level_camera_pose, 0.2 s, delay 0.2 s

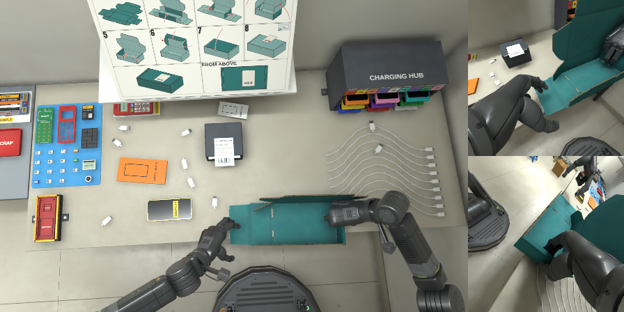R 326 1135 48, 9 100 2, -99 9 -10, 4, tips 16 34 123, 23 53 123, 6 52 121, -10 44 55, -22 41 51. L -4 1091 -19, 50 86 -10, -11 -5 -99, 77, tips 15 -2 124, 24 -93 126, 6 -94 125, -10 -40 66, -21 -39 59. Base. Camera 1984, 0 98 22, 100 0 0
R581784262509600502401509490004t500500500i500500500m500500500r500500500l500500500 L499773245550586490489495401077t500500500i500500500m500500500r500500500l500500500 B500500500

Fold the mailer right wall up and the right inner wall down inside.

R581786262509600501401509488000t503526489i499492497m499495497r500500501l501500501 L499775237552585488484496401062t500492500i500506500m500508500l500501500
